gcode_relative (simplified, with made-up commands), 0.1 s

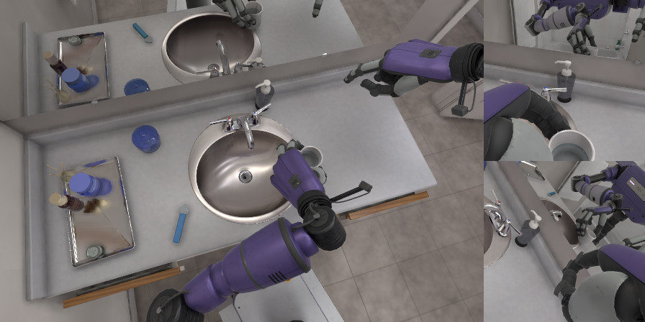R 711 -586 232, 2 -6 -100, 97 26 1, 0, tips 57 137 165, 50 193 212, 10 71 112, -17 65 102, -38 65 95. L 663 -308 91, 17 -60 -78, -97 -26 -1, 73, tips 26 -30 218, 42 -130 219, 11 -130 219, -18 -75 98, -39 -73 89. Camera 523 83 963, 27 -20 -94, -50 -86 4

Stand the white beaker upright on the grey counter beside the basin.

T1 G91 G1 X0.1 Y0.0 Z0.0
T2 G91 G1 X-6.5 Y-18.3 Z0.4 A0.0 B-0.1 C-0.4 S58.5
